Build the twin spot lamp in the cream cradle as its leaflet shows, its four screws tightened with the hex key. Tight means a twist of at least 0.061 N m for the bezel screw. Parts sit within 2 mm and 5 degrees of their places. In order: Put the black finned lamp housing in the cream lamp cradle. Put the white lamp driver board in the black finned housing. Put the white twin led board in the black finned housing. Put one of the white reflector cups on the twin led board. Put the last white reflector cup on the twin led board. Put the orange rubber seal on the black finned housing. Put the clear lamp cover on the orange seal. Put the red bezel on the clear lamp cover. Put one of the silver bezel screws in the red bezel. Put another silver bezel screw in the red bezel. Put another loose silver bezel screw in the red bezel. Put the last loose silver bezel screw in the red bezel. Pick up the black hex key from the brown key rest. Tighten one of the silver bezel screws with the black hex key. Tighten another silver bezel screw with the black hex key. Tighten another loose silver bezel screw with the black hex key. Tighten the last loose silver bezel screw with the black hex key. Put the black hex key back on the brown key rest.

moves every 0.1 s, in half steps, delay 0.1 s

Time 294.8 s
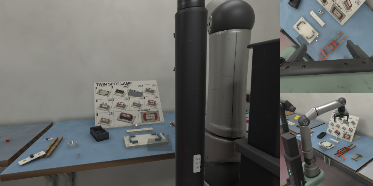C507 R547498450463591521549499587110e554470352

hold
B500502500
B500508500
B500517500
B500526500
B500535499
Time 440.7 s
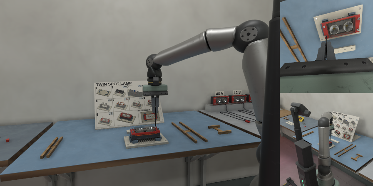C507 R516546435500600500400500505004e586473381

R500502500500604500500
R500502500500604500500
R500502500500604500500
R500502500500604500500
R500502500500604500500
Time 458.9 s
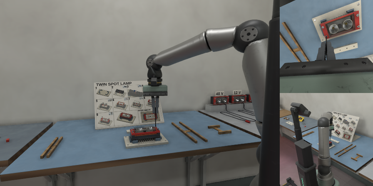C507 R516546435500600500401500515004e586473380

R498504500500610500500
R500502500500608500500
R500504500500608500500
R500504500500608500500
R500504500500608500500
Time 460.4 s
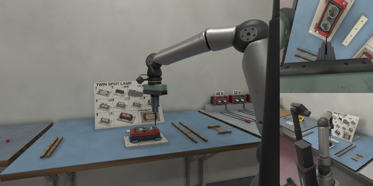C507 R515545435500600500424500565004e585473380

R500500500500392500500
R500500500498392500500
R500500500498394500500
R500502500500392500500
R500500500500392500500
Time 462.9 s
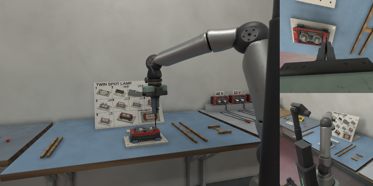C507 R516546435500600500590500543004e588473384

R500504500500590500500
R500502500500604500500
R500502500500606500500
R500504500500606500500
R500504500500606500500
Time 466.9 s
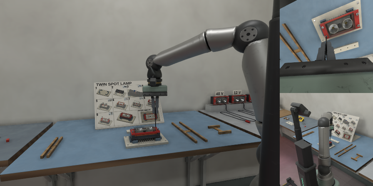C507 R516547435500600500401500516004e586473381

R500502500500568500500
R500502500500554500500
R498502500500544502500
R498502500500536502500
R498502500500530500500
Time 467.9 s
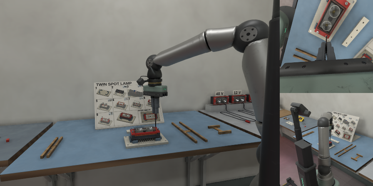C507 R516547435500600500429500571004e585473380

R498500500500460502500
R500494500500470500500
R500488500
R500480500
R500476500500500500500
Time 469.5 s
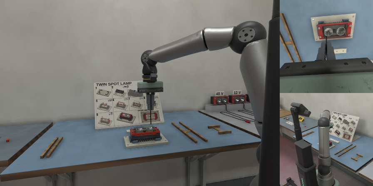C507 R509542432500600500404500472004e584474382

R475500486500402500500e486504503
R477500488500404500500
R477500486500404500500
R477500488500402500500
R475500488500402500500
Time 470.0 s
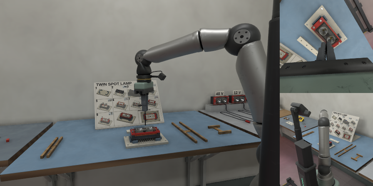C507 R503542428500600500465500406004e581475383

R475500488500402500500
R477502488500402500500
R477500488500402500500
R475500488500404500500
R475500486500404500500
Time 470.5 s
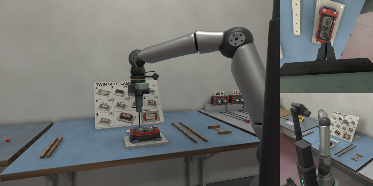C507 R496542425500600500556500417004e578477387

R477500486500402500500
R477500488500402500500
R477500490500410500500
R485500493500444500500
hold
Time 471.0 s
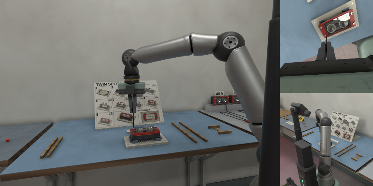C507 R489542421501600500600499493004e574479392

R500500500498498502500
hold
R500500500500500500500
hold
R500510500
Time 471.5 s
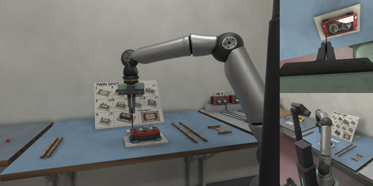C507 R489542421500600500600500502004e574479392

R500520500
R500520500
R500516500
hold
hold
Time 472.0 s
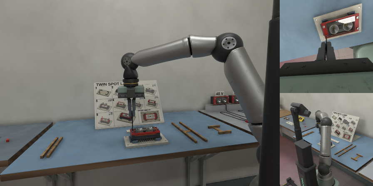C507 R489546421500600500600500502004e574479393

R500504500500542500500
R500504500500586500500
R500504500500600500500
R500504500500602500500
R500504498500602498500
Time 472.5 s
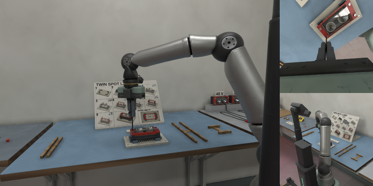C507 R489546421500600500588500453004e574479391

R500504500500602498500
R500504500500602500500
R500504500500602500500
R500504500498602500500
R500504500498602500500
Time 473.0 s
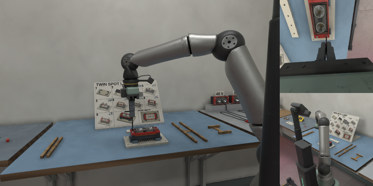C507 R489546421500600500512500401004e572478388

R500504498500602500500
R500504498500602500500
R500504500500602500500
R498504500500602500500
R498504500500602500500
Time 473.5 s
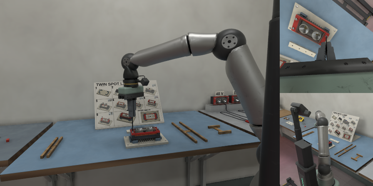C507 R489546421500600500425500434004e571478385

R500504500500602500500
R500504500500602500500
R500504500500602500500
R500504500500602500500
R500504500500602502500
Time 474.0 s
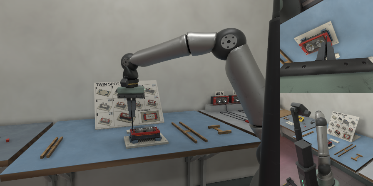C507 R489546421500600500403500524004e570478383

R500504500500602500500
R498504500500602500500
R498504500500602500500
R500502498500594500500
R500496498500560500500
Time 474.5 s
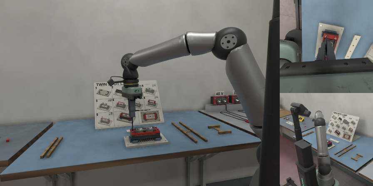C507 R489546421500600500464500593004e569478380

R500490500500514500500
R500492500500458502500
R500498500500414500500
R500498500500396500500
R498500500500394500500
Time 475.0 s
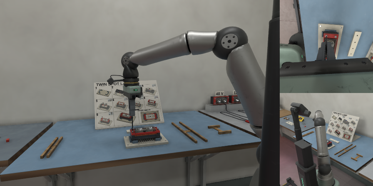C507 R489545421500600500457500590004e569478380

R500500500500394500500
R500500500500392500500
R500500500500392500500
R500500500500392500500
R500500500500392498500
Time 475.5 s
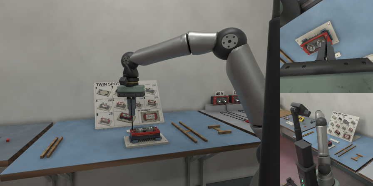C507 R489544421499600500400499510004e571478383

R500500500500392498500
R500500500500392500500
R500500500500394500500
R500500500500394500500
R500500500500392500500
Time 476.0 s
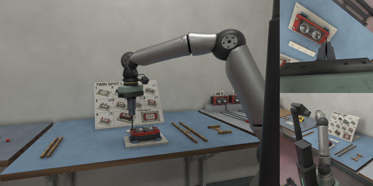C507 R489545421500600500440500420004e571478386

R500500500500392500500
R500500500500392500500
R500500500500392500500
R500500500500394500500
R500500500500392500500e500500506
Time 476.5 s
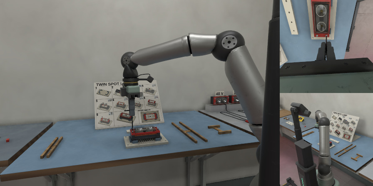C507 R489544421500600500538500408004e573478389

R500500500500392500500
R500500498500392500500
R500502500500392500500
R500500500500392500500
R500500500500392500500
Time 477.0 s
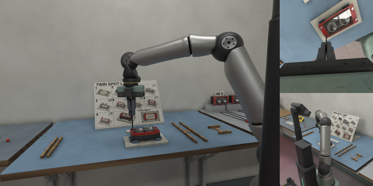C507 R489545421500600500599500485004e574479392

R500500502500394500500
R500500500500402500500
R500506500500438500500
R500512500500478500500
hold
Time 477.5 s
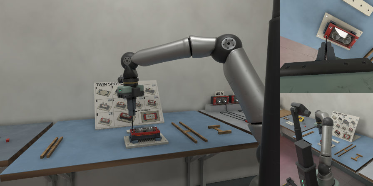C507 R489545421500600500574500567004e575480395

hold
R500502500500546500500
R500502500500592500500
R500502500500606500500
R500502500500606500500
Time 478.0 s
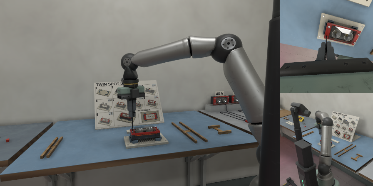C507 R489546421500600500592500540004e574479394

R500502500500606500500
R500502500500608500500
R500502500500608500500
R500502500500606500500
R500502500500606500500
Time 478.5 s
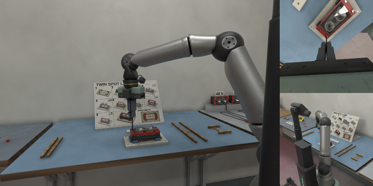C507 R489546421500600500582500442004e573479390

R500502500500606500500
R500502498500606500500
R500502500498608500500
R498502500498608500500
R498502500500606500500
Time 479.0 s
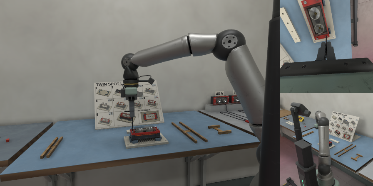C507 R489546421500600500493500400004e572478387

R498502498500606500500
R500502500500606500500
R500502500500606500500
R500502500500608500500
R500502500500608500500
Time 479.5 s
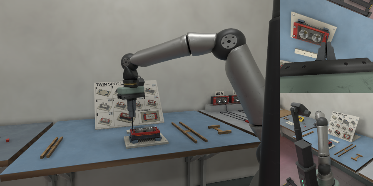C507 R489546421500600500412500453004e571478384

R500502500500606500500
R500502500500606500500
R500502500500606500500
R500502500500606500500
R500502500500608500500
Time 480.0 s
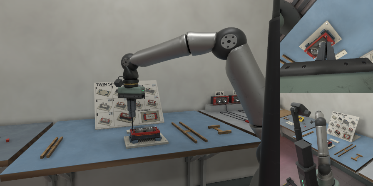C507 R489546421500600500414500551004e570478382

R500502500500608500500
R498502500500600500500
R498496500500562500500
R500490500500512500500
R500490500500456502500
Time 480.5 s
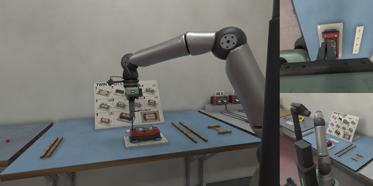C507 R489546421500600500485500599004e568478380

R500496500500414502500
R500500500500396500500
R500500500500392500500
R500500500500392500500
R500500500500392500500
